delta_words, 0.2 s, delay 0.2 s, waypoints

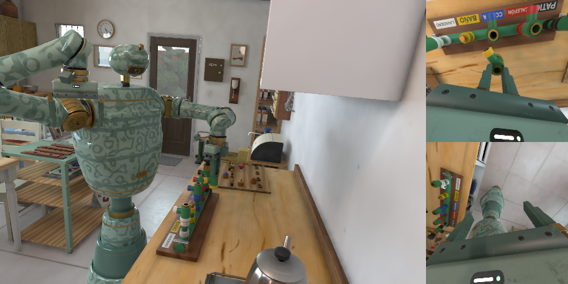R -382 177 758, 0 100 0, -90 0 -43, 110. L 39 389 987, 0 100 0, 51 0 86, 22. Base. Camera 619, 2 26 97, 100 -8 0

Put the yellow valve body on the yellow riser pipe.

R right 0 L left 60 up 7 near 61 cw 17 close 22 B500500500
